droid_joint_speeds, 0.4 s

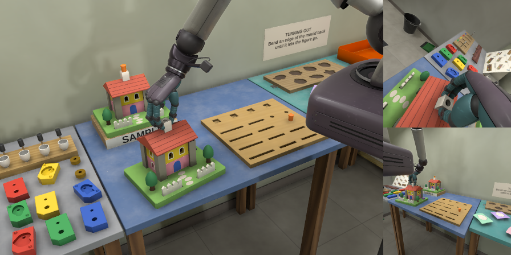R joints -10 57 5 89 -123 -38 59, 528 231 155, -1 0 -100, 8 100 0, 19, tips 15 30 124, 23 64 125, 5 64 125, -10 43 56, -22 41 51. Torso joints 861. Base. Camera -181 748 671, 64 -56 -52, -67 -74 -4

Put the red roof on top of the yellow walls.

[0.00, 0.03, 0.00, -0.01, 0.01, 0.01, -0.02, 0.96, -0.004, -0.035, 0.017, 0.004, 0.020, 0.010, 0.002, 0.016, 0.009, 0.000, 0.000, 0.000, 0.000, 0.000, 0.000, 0.000, 0.000, 0.000, 0.000]
